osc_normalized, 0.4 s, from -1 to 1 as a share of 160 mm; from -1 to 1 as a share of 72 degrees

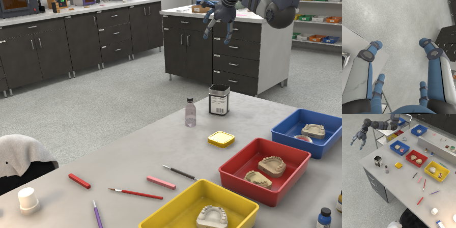R -180 -431 317, -23 -55 -80, -97 14 19, 142, tips 0 -61 154, 69 0 151, 0 98 141, -69 0 151. Camera 1025 466 600, -64 -64 -41, -69 72 -5

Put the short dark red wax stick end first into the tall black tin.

[0.000, 0.000, 0.000, 0.000, 0.000, 0.000, -0.29, 0.000, 0.277, -0.074, -0.131, 0.000, 0.005, 0.000, 0.000, 0.000, 0.131, 0.000, 0.005]
